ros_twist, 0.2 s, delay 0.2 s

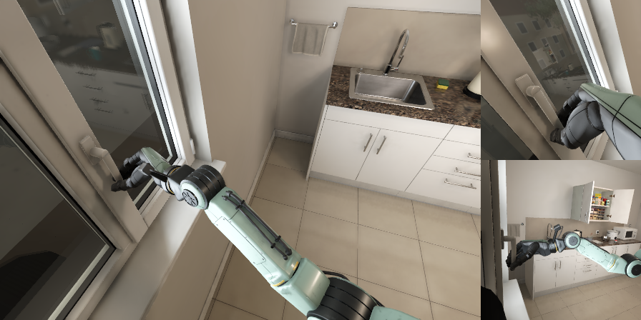R 305 878 1372, -40 80 -45, 88 47 5, 9, tips 20 35 151, 26 58 147, 5 69 148, -16 65 146. Camera 32 453 1831, 66 24 -71, 32 -95 -2

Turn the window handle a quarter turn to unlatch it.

twist: {linear: {x: 0.100, y: -0.010, z: 0.045}, angular: {x: 0.01, y: -0.71, z: -0.03}}
gripper: {position: 0.000}
thumb: {thumb_x: 0.000, thumb_y: 0.000, thumb_z: 0.000}
index: {index_x: 0.000, index_y: 0.000, index_z: 0.000}
middle: {middle_x: 0.000, middle_y: 0.000, middle_z: 0.000}
ring: {ring_x: 0.000, ring_y: 0.000, ring_z: 0.000}
